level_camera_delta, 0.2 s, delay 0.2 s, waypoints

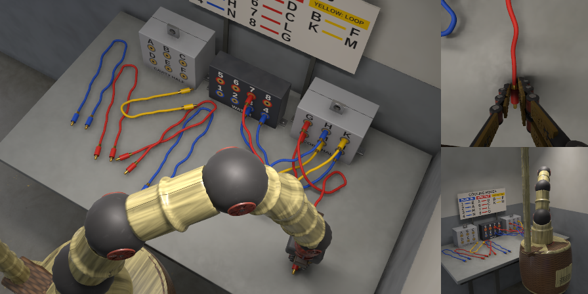R 248 1419 455, 3 99 11, 93 1 -36, 15. Base. Camera 1450, 2 87 50, 100 -2 0

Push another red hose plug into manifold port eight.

R500410500492500503485 B500500500
